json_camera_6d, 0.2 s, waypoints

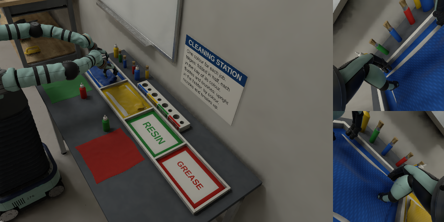R -363 -229 1731, -10 68 72, 82 -35 45, 40, tips 12 13 104, 18 65 106, 3 65 105. L -437 -340 1839, -7 73 69, -82 35 -45, 35, tips 12 -16 104, 18 -63 106, 3 -63 105. Base. Camera 1066, 7 -73 -68
{"right": {"position": [-0.363, -0.229, 1.731], "rotation": [-0.557, -0.641, 0.527, 0.824, -0.349, 0.447], "gripper": 0.040, "thumb": [0.012, 0.013, 0.104], "index": [0.018, 0.065, 0.106], "middle": [0.003, 0.065, 0.105]}, "left": {"position": [-0.437, -0.340, 1.839], "rotation": [0.569, 0.592, -0.571, -0.820, 0.352, -0.452], "gripper": 0.035, "thumb": [0.012, -0.016, 0.104], "index": [0.018, -0.063, 0.106], "middle": [0.003, -0.063, 0.105]}, "base": [0.000, 0.000, 0.000]}

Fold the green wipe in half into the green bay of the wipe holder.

{"right": {"position": [-0.352, -0.240, 1.731], "rotation": [-0.557, -0.642, 0.527, 0.824, -0.350, 0.445], "gripper": 0.040, "thumb": [0.013, 0.013, 0.105], "index": [0.018, 0.065, 0.106], "middle": [0.003, 0.065, 0.105]}, "left": {"position": [-0.433, -0.349, 1.834], "rotation": [0.562, 0.596, -0.574, -0.825, 0.349, -0.445], "gripper": 0.035, "thumb": [0.012, -0.016, 0.104], "index": [0.018, -0.063, 0.106], "middle": [0.003, -0.063, 0.105]}, "base": [0.000, 0.000, 0.000]}
